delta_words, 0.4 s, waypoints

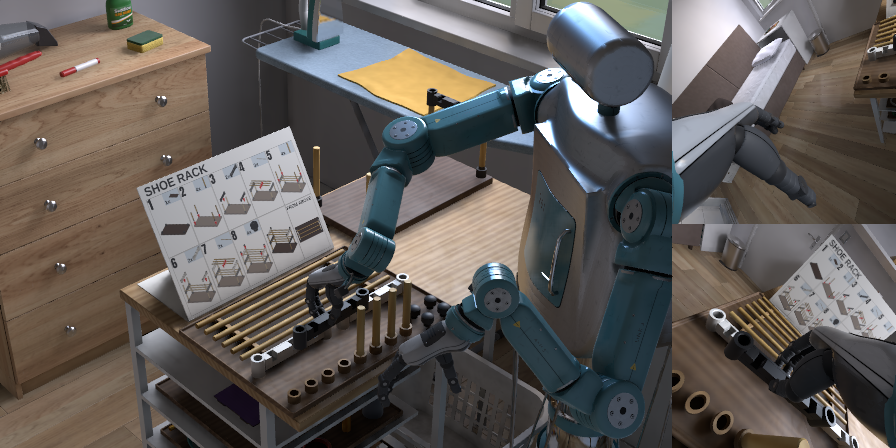R -18 1267 1726, 0 100 0, -73 0 68, 14, tips 15 32 124, 24 61 125, 6 61 126. L 137 1128 1335, 0 100 0, 98 0 17, 96, tips 15 12 123, 21 -106 124, 4 -106 125. Base. Camera 1362, 0 52 85, 100 0 0

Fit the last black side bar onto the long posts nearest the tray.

R right 11 up 65 away 152 ccw 27 close 14t502523492i498489496m500488494 L right 0 tipaway 0 B500500500
